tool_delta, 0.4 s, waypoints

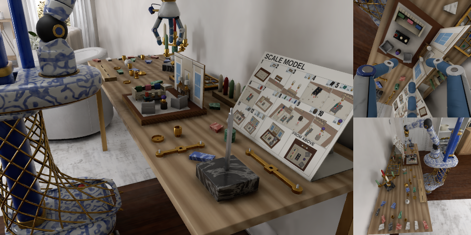R -28 183 1183, 1 100 0, 92 -1 40, 68, tips 0 -42 146, 36 21 147, -36 21 147. Base. Camera 1231, 0 40 92, 100 0 0

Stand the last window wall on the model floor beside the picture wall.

R539456497501500500499t500501500i500500500m500500500 B500500500
